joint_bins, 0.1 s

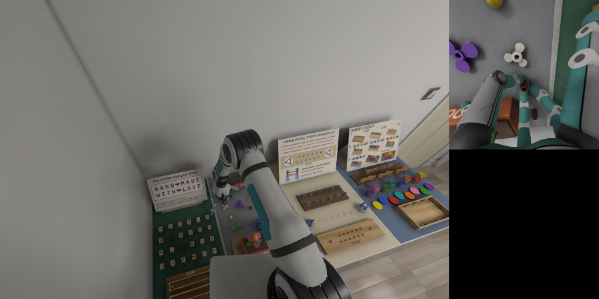R joints -19 68 89 0 23 -24, 569 173 17, 0 0 -100, 74 67 0, 18, tips 0 -17 146, 113 -37 129, 10 14 147, -10 13 147, -109 -35 133. Torso joints 824. Base. Camera 24 184 1009, 69 -4 -73, -5 -100 0

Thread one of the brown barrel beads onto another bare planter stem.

128 128 128 128 128 128 15 128 129 128 128 128 128 128 128 128 128 128 128 128 128 128 128 128 128 128
